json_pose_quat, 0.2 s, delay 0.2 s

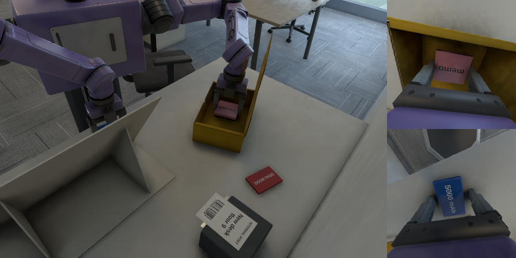R 281 -36 13, 0 0 -100, -7 100 0, 81. L 387 354 33, 0 0 -100, 77 64 0, 75. Base. Camera 890 -142 596, -59 41 -70, 53 84 5
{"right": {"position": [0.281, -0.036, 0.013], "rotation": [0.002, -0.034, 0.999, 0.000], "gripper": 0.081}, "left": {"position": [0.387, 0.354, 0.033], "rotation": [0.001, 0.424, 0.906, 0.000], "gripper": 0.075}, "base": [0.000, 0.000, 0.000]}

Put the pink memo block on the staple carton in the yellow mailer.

{"right": {"rotation": [0.002, -0.033, 0.999, 0.000], "gripper": 0.027}, "left": {"position": [0.387, 0.354, 0.031], "rotation": [0.001, 0.424, 0.906, -0.001], "gripper": 0.088}}
